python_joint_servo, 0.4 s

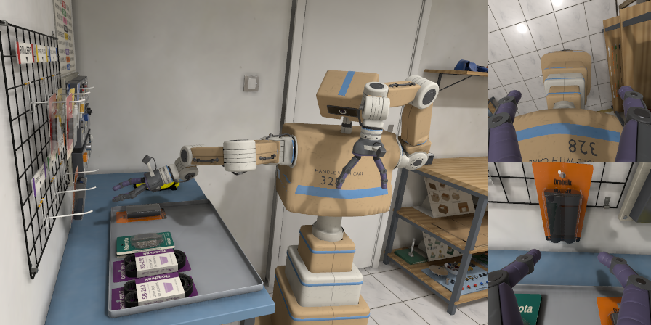R joints 105 24 95 125 36 -61 -47, 144 -798 145, 19 -93 -33, -98 -20 1, 76, tips 0 -46 146, 0 46 147. L joints 160 -16 -111 81 -50 68 -69, 281 -42 237, 0 0 -100, 0 -100 0, 126, tips 0 75 146, 0 -74 147. Torso joints 383. Base. Camera 1190 -555 566, -95 15 -28, 13 99 7
right.servo_j([1.830, 0.424, 1.653, 2.173, 0.634, -1.060, -0.826])
right.gripper.move(0.076)
right.move_thumb(0.000, -0.046, 0.146)
right.move_index(0.000, 0.046, 0.147)
left.servo_j([2.792, -0.288, -1.937, 1.408, -0.867, 1.192, -1.197])
left.gripper.move(0.126)
left.move_thumb(0.000, 0.075, 0.146)
left.move_index(0.000, -0.074, 0.147)
torso.move(0.383)
base.move(0.000, 0.000, 0.000)

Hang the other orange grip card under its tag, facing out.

right.servo_j([2.062, 0.590, 1.334, 1.985, 1.188, -0.467, -1.272])
right.move_thumb(0.000, -0.047, 0.146)
left.servo_j([2.788, -0.287, -1.936, 1.409, -0.870, 1.189, -1.199])
torso.move(0.384)
